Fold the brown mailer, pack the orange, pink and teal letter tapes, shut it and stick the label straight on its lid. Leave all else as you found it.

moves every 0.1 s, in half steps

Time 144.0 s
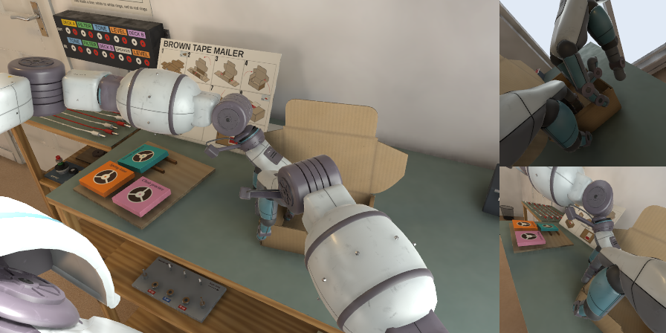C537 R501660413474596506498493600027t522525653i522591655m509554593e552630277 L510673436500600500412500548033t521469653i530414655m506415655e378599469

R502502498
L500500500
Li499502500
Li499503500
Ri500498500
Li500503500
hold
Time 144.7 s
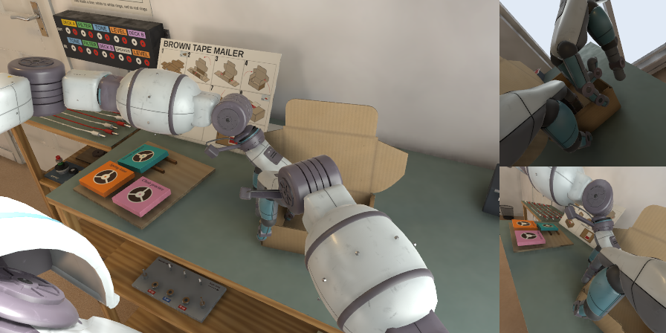C537 R501660413474596506498493600027t522525653i522591655m509554593e552630277 L510673435500600500412500548034t521469653i529414655m506415655e378599469

R500494500 Li500503500
R498486502
R500478502500496500500i500499499 L502500500500496500500i501503499
R502476500500490500500i499499499 L502500498500490500500i501503499
R506476499500484500500i500501500 L504500499500488500500
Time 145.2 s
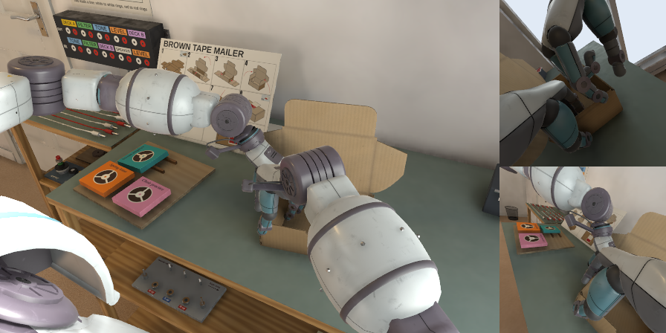C537 R501655413474596505493493600026t522525653i522589654m509554593e553629278 L510673435500600500410500544034t521470653i530416654m506415655e378599469

R509478497500482500500 L504500499500488500500
R513484498500486500500 L507502497500488500500
R513490496 L507502497500488500500t500498500e504490501
R511494496500498502500 Li499500500
R511496496 Lt500497500
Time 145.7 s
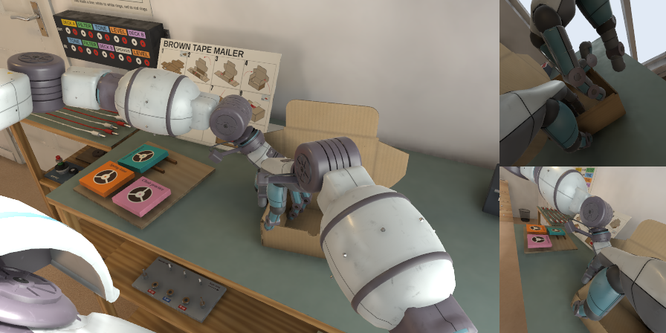C537 R504652412473596503485493599027t522525653i522590655m509554593e554626278 L511673435500600500407500536035t521471653i530416654m506415655e379597469

Lt501497500
R502500500 Lt501497500
Li500499500
R500500500 L500500500t501497500
R500502500
R504512499500498500500
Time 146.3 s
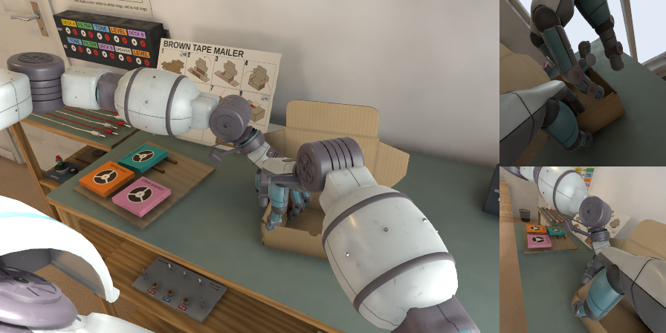C537 R505652412473596503485493599027t522525653i522590655m509554593e554626278 L511673435500600500407500536034t521469654i530414654m506415655e379597469

R511524498500496500500 L500500500500498500500t501498499
R511528498 L502502500
R504524499 L502502502500498500500i500501500
R502518498 L502500502500498500500
R502524498
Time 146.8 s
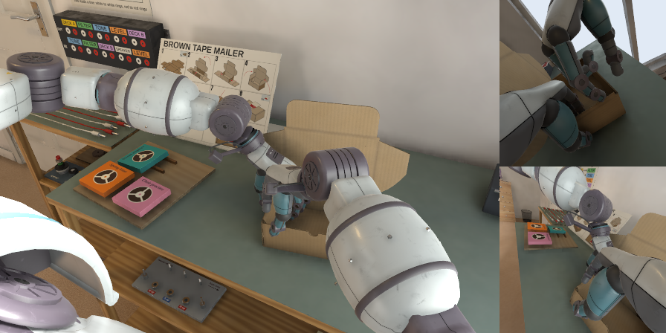C537 R506656412473596504483491598027t522525653i523590654m509554593e553627276 L511673435500600500406500535034t522469653i530414655m506414655e379597469

R502528498i499501500 Li501501500
R503532496
hold
R502530498i498502501
Li499500500
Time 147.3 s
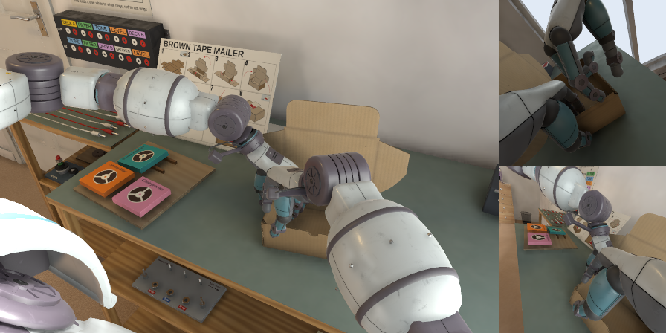C537 R507656412472596506483489598027t522525653i523590654m509554593e553627275 L511673435500600500406500535033t522469653i530415655m506414655e379597469

hold
Ri498502502
Lt500499500
R502528498 Lt500501500i500502500m500502500
R502520498i497503501 Li500505500m500505500
R502510498 L502502502m500505500
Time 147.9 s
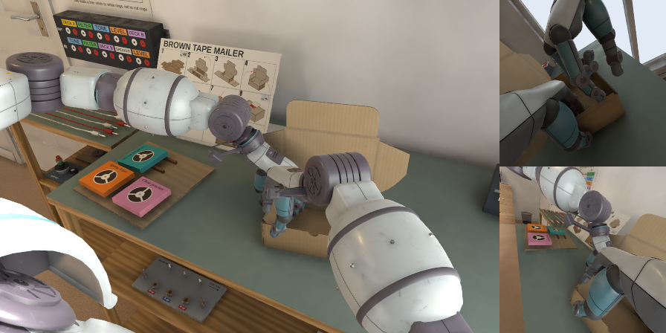C537 R507656411472596506483489598027t522525653i522591656m509554593e553627274 L511673435500600500406500535032t521470653i530417655m506417655e379597469

R504500499 L500502502i501500500m500506500
R504490499i498502500 Li500498500m500502500
R502490500i498500499 L498502502t501490498i500508498m500503498
Ri500499499 L496500501t502478495i499516496m500506497
R498498500i500498499 L494500501t503470491i500520494m500510496
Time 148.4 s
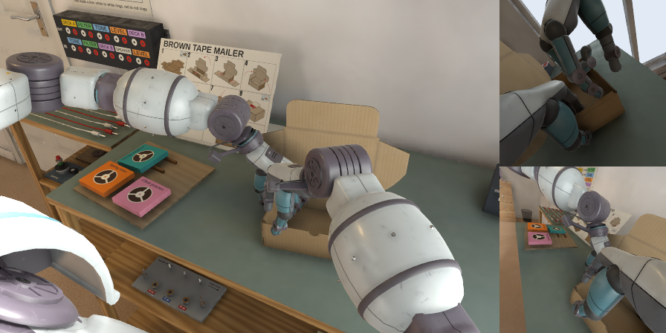C537 R507654411473596502483493598027t522525653i522592655m509554593e553626276 L511673435500600500406500535021t522464652i530422654m506422654e378597469

L496500501t502474492
L496500501t502477493i500519494m500510497
L496500501i499519494m500510497
L495498503i499519493m500511496
L495498503t502480494i499519493m501511496
